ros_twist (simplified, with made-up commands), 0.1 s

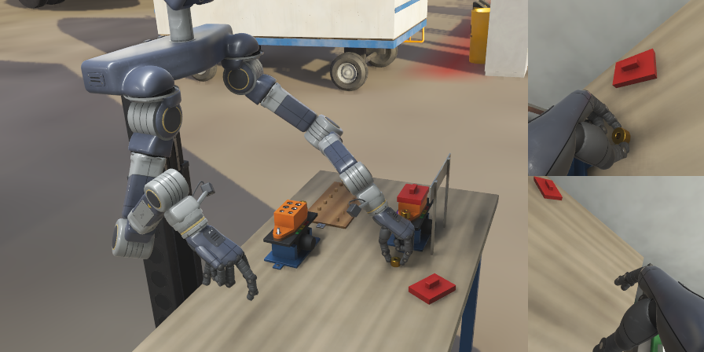R 374 -403 1007, 0 0 -100, 100 0 0, 95, tips 15 -8 124, 23 102 126, 6 102 126, -10 40 66, -21 39 59. L 605 32 868, 0 0 -100, -100 0 0, 10, tips 15 -27 124, 15 -62 125, 7 -44 72, -10 -40 63, -21 -39 58. Base. Camera 930 -1193 1668, -46 80 -40, 88 47 -7

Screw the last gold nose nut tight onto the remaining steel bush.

right_twist: {linear: {x: 0.000, y: 0.000, z: 0.000}, angular: {x: 0.00, y: 0.00, z: 0.00}}
right_gripper: {position: 0.095}
right_thumb: {thumb_x: 0.000, thumb_y: 0.000, thumb_z: 0.000}
right_index: {index_x: 0.000, index_y: 0.000, index_z: 0.000}
right_middle: {middle_x: 0.000, middle_y: 0.000, middle_z: 0.000}
right_ring: {ring_x: 0.000, ring_y: 0.000, ring_z: 0.000}
right_little: {little_x: 0.000, little_y: 0.000, little_z: 0.000}
left_twist: {linear: {x: -0.010, y: -0.004, z: 0.065}, angular: {x: 0.00, y: 0.00, z: 0.00}}
left_gripper: {position: 0.000}
left_thumb: {thumb_x: 0.000, thumb_y: -0.017, thumb_z: -0.004}
left_index: {index_x: 0.000, index_y: 0.000, index_z: 0.000}
left_middle: {middle_x: 0.000, middle_y: 0.000, middle_z: -0.011}
left_ring: {ring_x: 0.000, ring_y: 0.000, ring_z: -0.011}
left_little: {little_x: 0.002, little_y: 0.003, little_z: -0.009}
cmd_vel: {linear: {x: 0.000, y: 0.000}, angular: {z: 0.00}}
